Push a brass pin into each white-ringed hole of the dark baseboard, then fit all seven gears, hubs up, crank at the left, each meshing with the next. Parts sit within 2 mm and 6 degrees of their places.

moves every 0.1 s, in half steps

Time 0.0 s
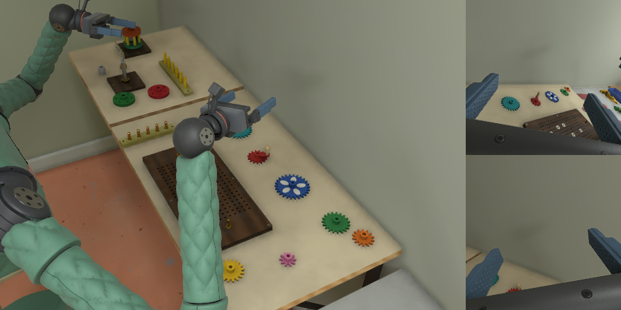C541 R515671504560507580578475443110e481762379 L420688622598507479482476405110e299779676

R498498500 L498498500
B498497498
B494489494
L496496496 B489478488
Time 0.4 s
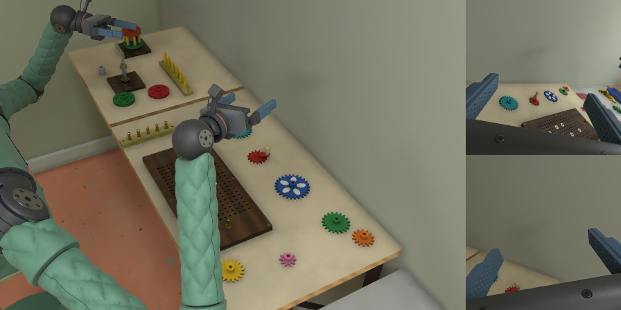C541 R515671500561507579578475442110e480762376 L422688619597507478481475405110e300779675

B483468483
R500498486 B477459477
B473451473
B469444469
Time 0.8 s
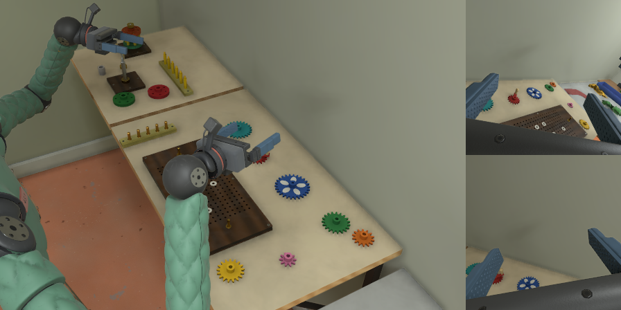C541 R515671466566507574574475437110e473762348 L431688591596507472474476407110e312779658

B466440468
B466440467
B467441467
B469445468
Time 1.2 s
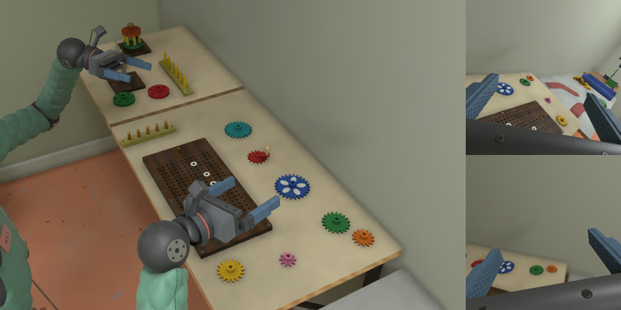C541 R512671420573507568567475430110e460762308 L440687552593507463466476409110e327779631

B471449471
B476456476
B481465481
B487475486
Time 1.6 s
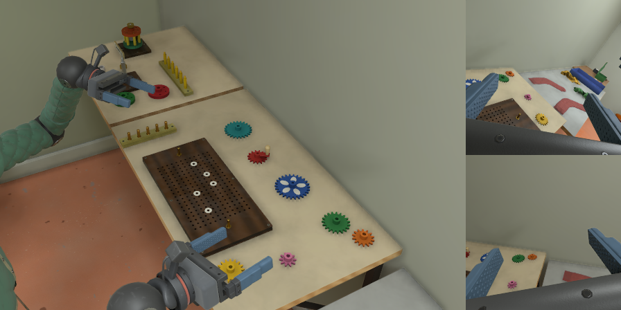C541 R508671389577507563563476426110e447762278 L444687526590507457460476412110e337780609

B493487492
hold
hold
hold
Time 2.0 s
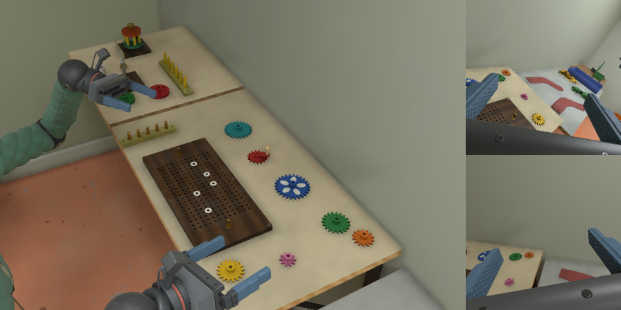C541 R507671387578507563562475426110e445762273 L445688524590507456459475412110e339780605

hold
hold
hold
hold
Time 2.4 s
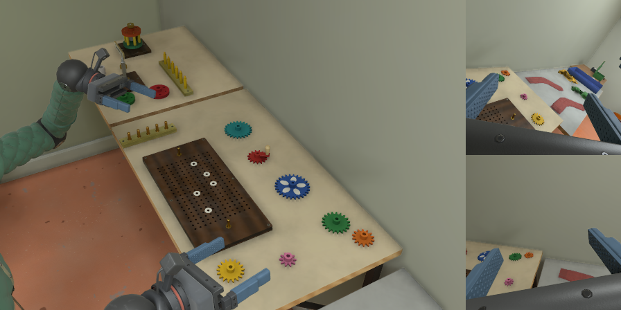C541 R507671385578507563562475426110e444762273 L444687523590507456459476412110e340779605

hold
hold
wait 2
L498498500
L502500500500500502500
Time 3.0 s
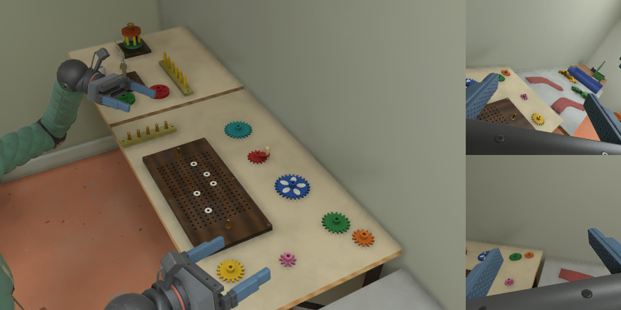C541 R507671386578507563562475426110e444762273 L444688523590507456459476412110e340779606

L506504501502500504500
L510508499503500508500
L514510500503498510500
L518512502503498512500e507472511
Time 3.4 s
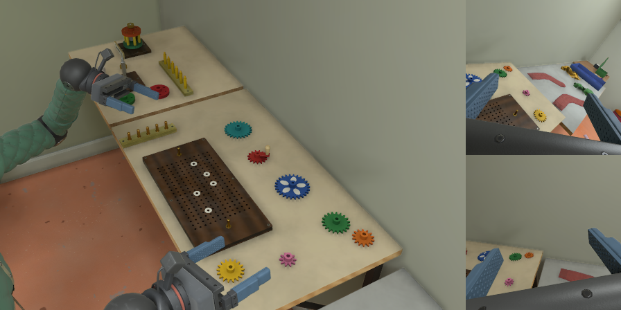C541 R507671386578507563562475426110e444762273 L447689523589512457461475412110e341777607

L520516502504498515500e504466515
L522520504506496517500e506462515
L523524509506494519500e509460513
L525526513506494521500e506456515
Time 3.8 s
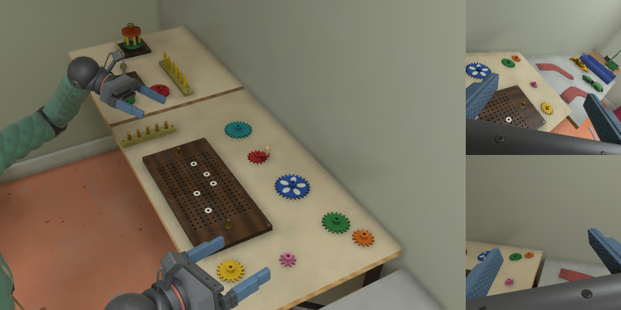C541 R507671386578507563562475426110e444762273 L452694524588524460466474410110e342769610

L526530515505492523500e506454515
L526534521507490525500e504450517
L525536529507488527500e500446516
L522538535507488527500e496446516
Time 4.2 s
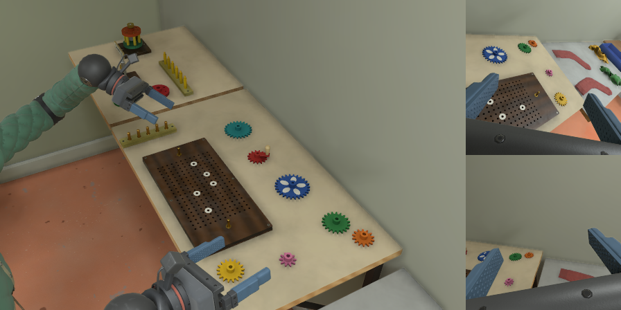C541 R507671386578507563562475426110e444762273 L458701528585541467477473407110e341758614

L519536542507486527500e499444512
L515538550509484529500e494444513
L512540558509480529500e493442511
L507538561507478529500e487446513
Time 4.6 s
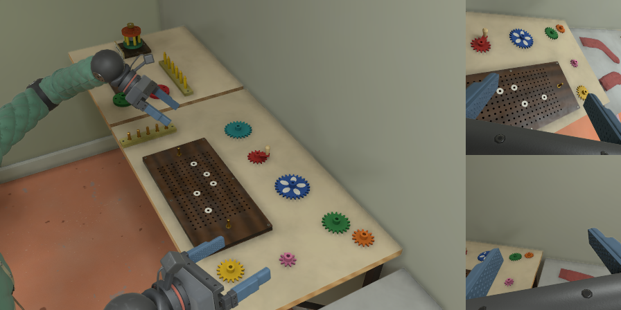C541 R507671386578507563562475426110e444762273 L462710538578559479493475403110e338745617

L501538566507478529500e485448510
L496536574507478527500e481450508
L489536579507476527500e477456507
L485534583507474527500e479458506
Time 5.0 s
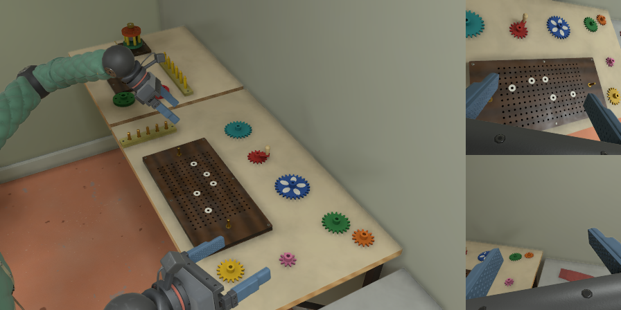C541 R507671386578507563562475426110e444762273 L462718553567574494513480403110e332734619

L479532582505474525500e477460504
L475528582503474525500e477466504
L471526581504474523500e475472503
L469524579504474521500e478470502
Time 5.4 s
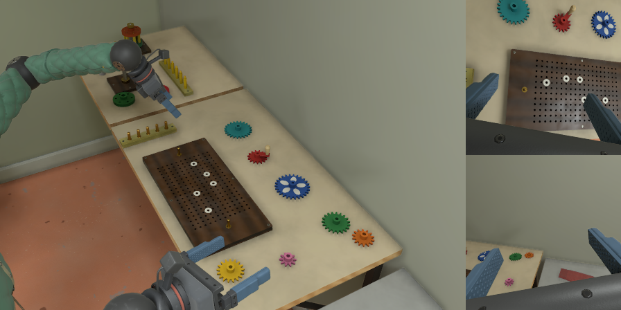C541 R507671386578507563562475426110e444762273 L458725570553585507534487407110e326727620

L467522577504474521500e478474502
L464520570502476518500e480478502
L465518562502480516500e484484502
L465516557500482514500e486490500
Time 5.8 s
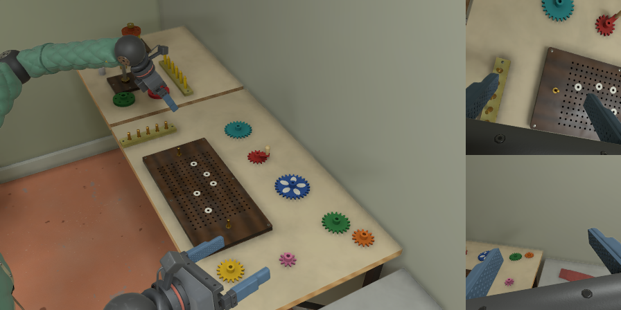C541 R507671386578507563562475426110e444762273 L451730585539590516550494414110e319722620

Re504500504 L468512549501482512500e486488500
L471512543501484510500e488490499
L474506535501488510500e492494499
L479504526501490508500e498496500
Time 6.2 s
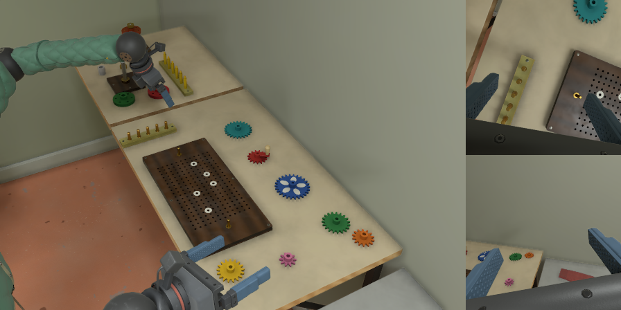C541 R507671386578507563562475426110e444762272 L445732594530593520560498420110e314719620

L484504518
L491500509500496502500
L494498503
hold
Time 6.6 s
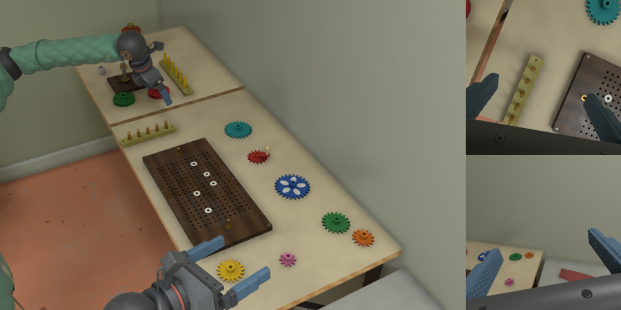C541 R507671386578507563562475426110e444762273 L443733597527594521563500422110e313719620

hold
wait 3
L498494496
hold
hold
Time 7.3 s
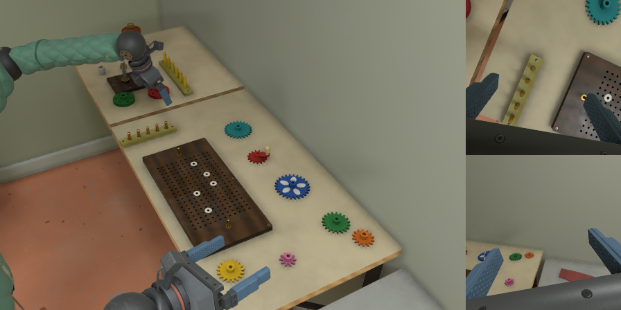C541 R507671386578507563562475426110e444762273 L443733597527594521563500422110e313719620

hold
L499500506500500500460
L502510514500498500460
L507540523500496500460
L509570527500496500460
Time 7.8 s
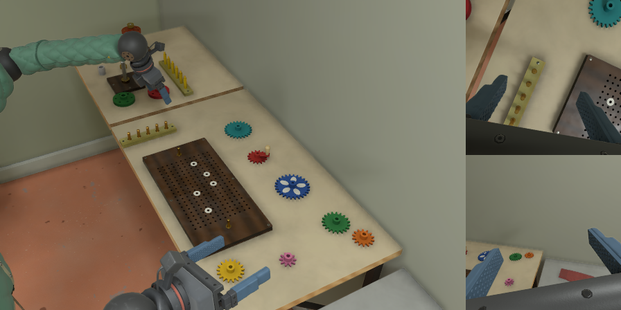C541 R507671386578507563562475426110e444762273 L444737599527594521563500423079e312720620

L509588529500496502460
L507586527500496500463
L506570519500496500500
L503544510
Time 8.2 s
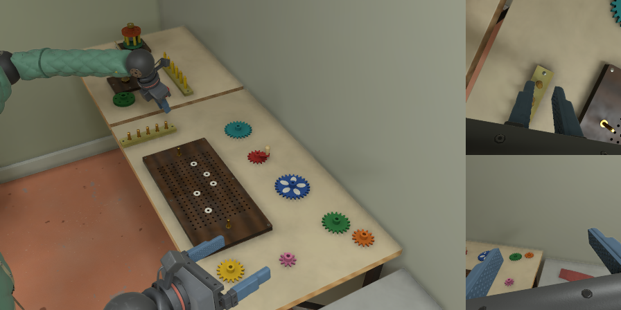C541 R507671386578507563562475426110e444762273 L446754605525594522566500425024e310723619

L502520504
hold
hold
hold
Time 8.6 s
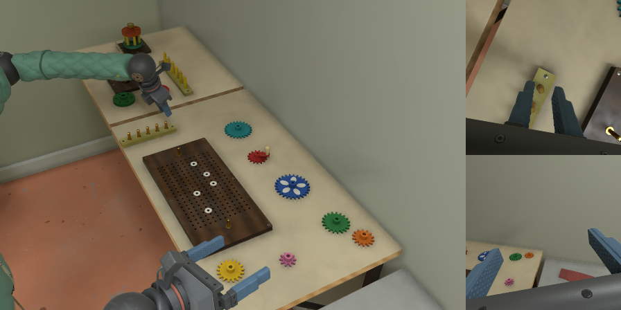C541 R507671386578507563562475426110e444762273 L446757606525594522566500425024e310723619

L500516496
L500538496
L500552498
L498552500
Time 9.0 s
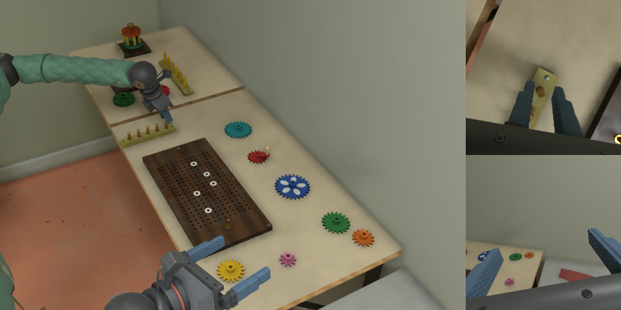C541 R507671386578507563562475426110e444762273 L447765606525594522566500425024e310724619

L498542498
L496528498e508500501
L498510498
L498500498
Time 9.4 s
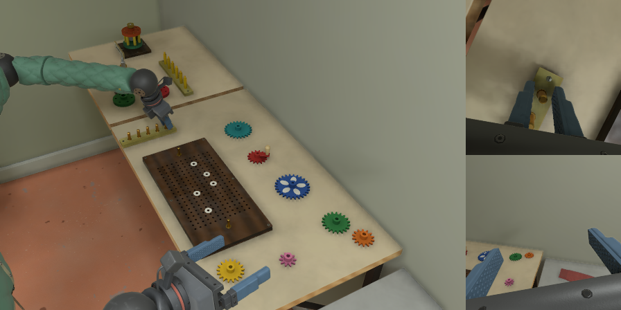C541 R507671386578507563562475426110e444762272 L447771606525594522566500425024e309724619

L498498498
L498496498502500500476
hold
L498496498500500500500
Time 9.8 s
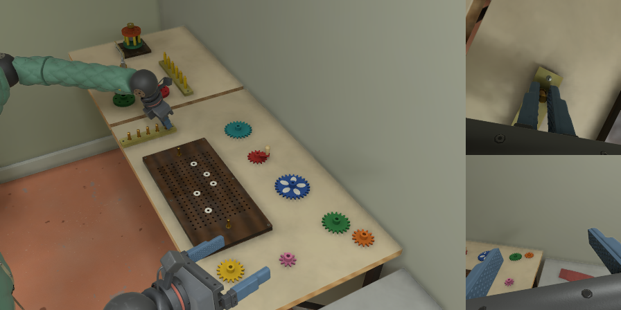C541 R507671386578507563562475426110e444762272 L446771606525594523566501425009e309725619

hold
hold
hold
L500478498
L500458498
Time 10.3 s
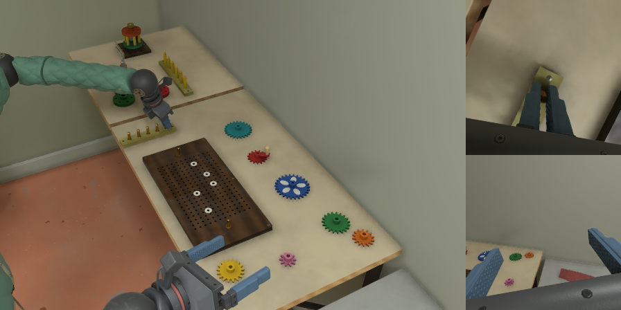C541 R507671386578507563562475426110e444762273 L446770606525594522566500425009e309724619

L501428494500504500500
L506410485500508500500
L521414458500510500500
L538440430500512500500
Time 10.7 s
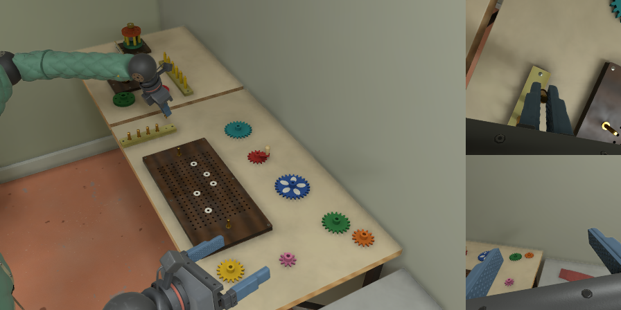C541 R507671386578507563562475426110e444762272 L448755602526594521562500422009e313723620

L550476411500512500500e584500503
L555498402500514500500
L554510399500514500500
L554512399500514500500
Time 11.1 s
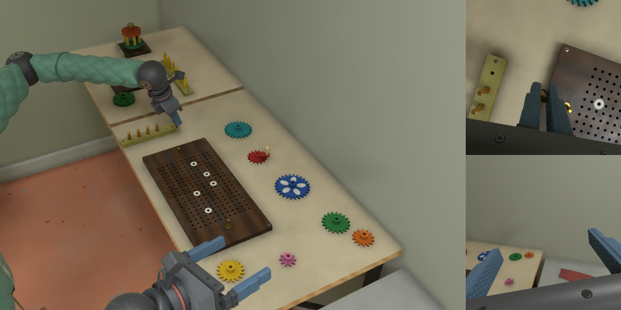C541 R508671386578507563562475426110e444762273 L459753583528594518555500416009e329724620

L554514399500514498500
L553518403500512498500
L546532415500510500500e586516486
L536546432500508500500e566518487
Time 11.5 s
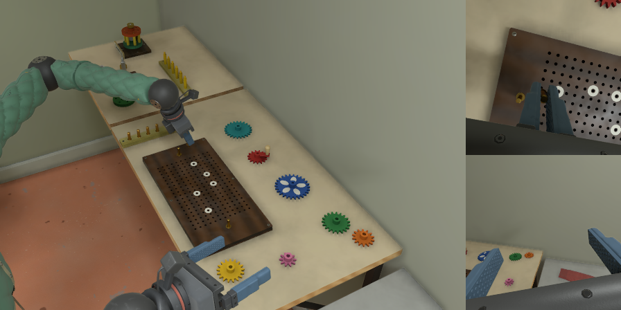C541 R507671386578507563562475426110e444762273 L470758564529594517548501412009e346726618

L521548458500506500500
L506536485
L498518500
hold
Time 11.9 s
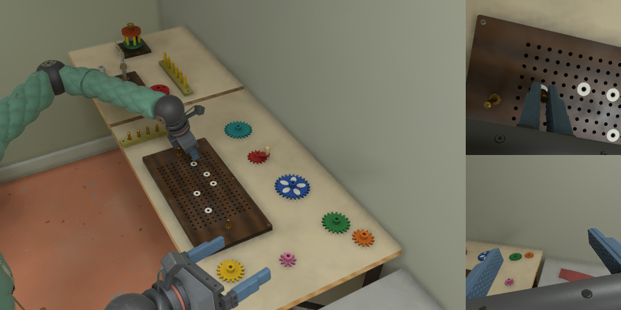C541 R507671386578507563562475426110e444762272 L473766558530594516545501411009e351729616

hold
L498498500
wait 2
L496496502
L496498504
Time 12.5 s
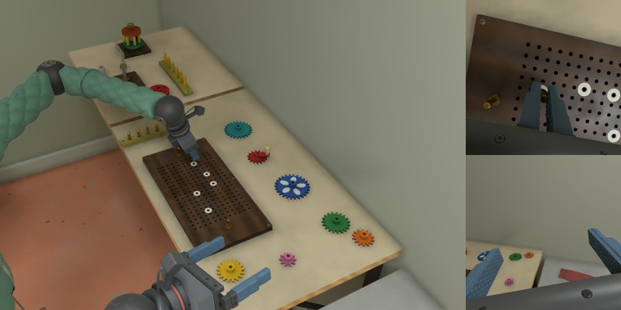C541 R507671386578507563562475426110e444762272 L473766558530594516545501411009e351729617

hold
hold
hold
L500502498
L500510496
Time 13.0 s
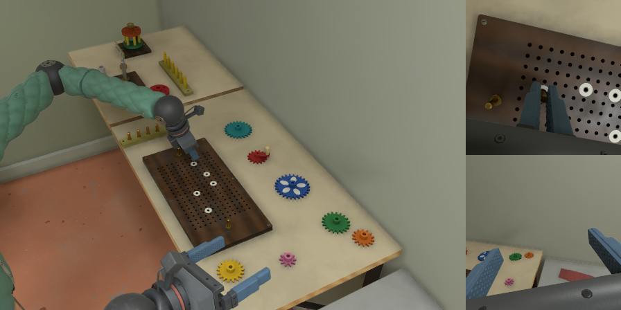C541 R507671386578507563562475426110e444762272 L473766559530594516545501411009e350729617

L498514496
L498514498
L498514500
L498520500
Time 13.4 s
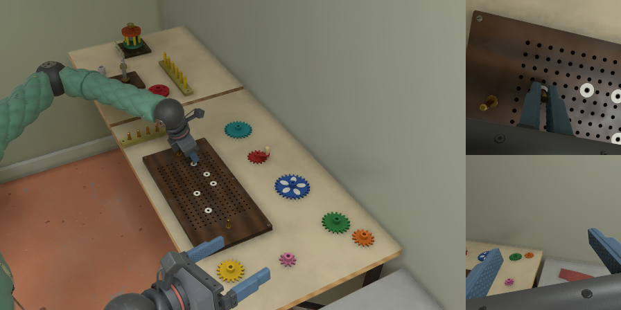C541 R507671386578507563562475426110e444762272 L473769558530594516545501411009e351730616

L498526500
L498528500
L498528500
hold
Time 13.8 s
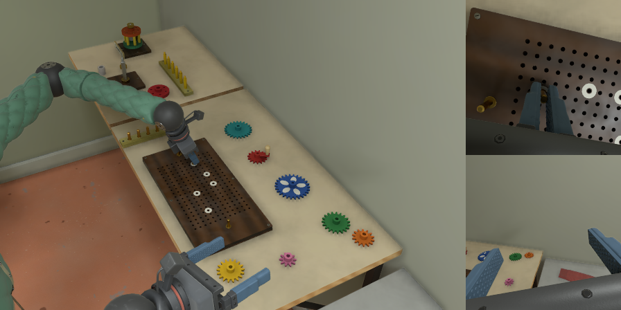C541 R507671386578507563562475426110e444762272 L473770558530594516545501411009e350731616

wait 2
L498522500
hold
L500512500
L500502500498502502515
L500498500
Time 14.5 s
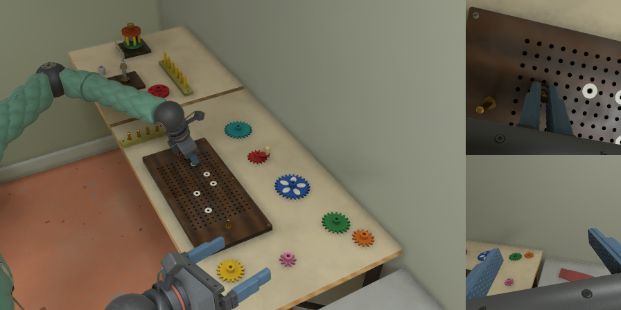C541 R508671386578507563562475426110e444762273 L473771558530594515545501411009e351731616

hold
hold
L496494500
L496476500
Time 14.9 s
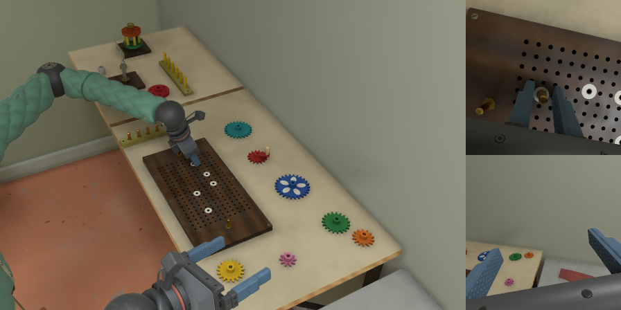C541 R507671386578507563562475426110e444762272 L473770558530594515545500411024e350731616

L496454500
L498426500e516474498
L496410504500498500500e510468501
L477422528500496500500
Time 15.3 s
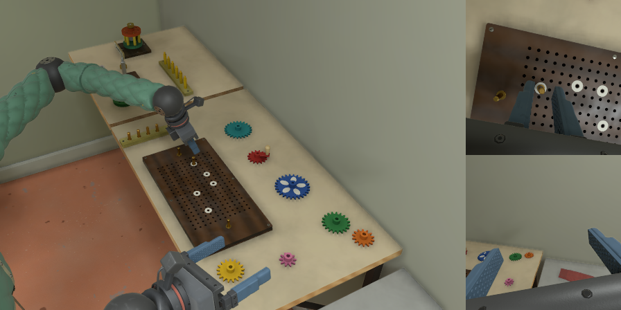C541 R507671386578507563562475426110e444762272 L473756559530594515545500411024e351726617

L456452553500492500500
L439486576500488500500
L435508581500486500500
L430518587500484500500
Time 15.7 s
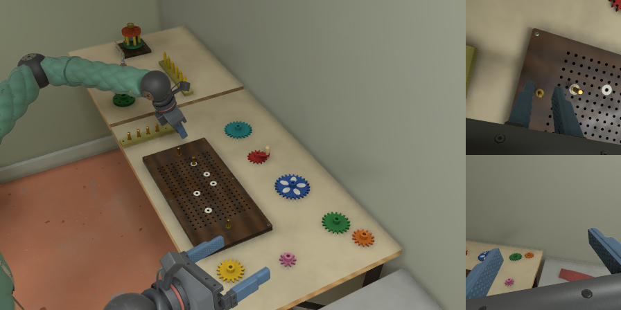C541 R507671386578507563562475426110e444762272 L461754574528594518553500415024e337724619

L432518583500484500500
L435518581500484500500
L435516581500484500500
L435518581500484500500
